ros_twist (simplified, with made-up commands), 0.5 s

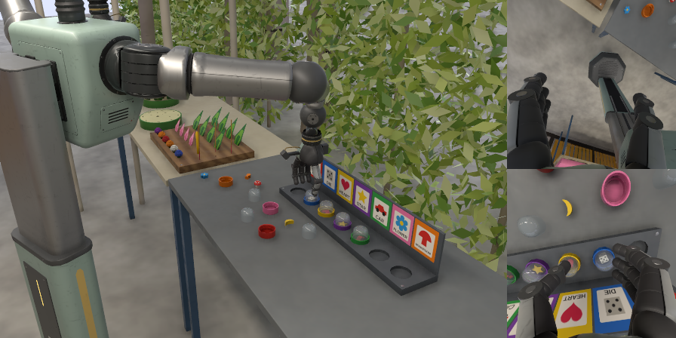R 550 -357 103, 1 4 -100, 50 87 4, 64, tips 0 -42 145, 23 40 147, 0 40 146, -23 40 146. L 300 262 460, -1 -1 -100, 1 -100 1, 126, tips 0 76 145, 23 -74 147, 0 -74 147, -23 -74 147. Base. Camera -568 -1059 780, 70 58 -43, 63 -78 -2

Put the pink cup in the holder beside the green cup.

right_twist: {linear: {x: -0.001, y: 0.000, z: 0.001}, angular: {x: 0.00, y: 0.00, z: 0.00}}
right_gripper: {position: 0.064}
right_thumb: {thumb_x: 0.000, thumb_y: 0.000, thumb_z: 0.000}
right_index: {index_x: 0.000, index_y: 0.000, index_z: 0.000}
right_middle: {middle_x: 0.000, middle_y: 0.000, middle_z: 0.000}
right_ring: {ring_x: 0.000, ring_y: 0.000, ring_z: 0.000}
left_twist: {linear: {x: 0.000, y: -0.001, z: 0.000}, angular: {x: 0.00, y: 0.00, z: 0.00}}
left_gripper: {position: 0.126}
left_thumb: {thumb_x: 0.000, thumb_y: 0.000, thumb_z: 0.000}
left_index: {index_x: 0.000, index_y: 0.000, index_z: 0.000}
left_middle: {middle_x: 0.000, middle_y: 0.000, middle_z: 0.000}
left_ring: {ring_x: 0.000, ring_y: 0.000, ring_z: 0.000}
cmd_vel: {linear: {x: 0.017, y: -0.022}, angular: {z: 0.162}}
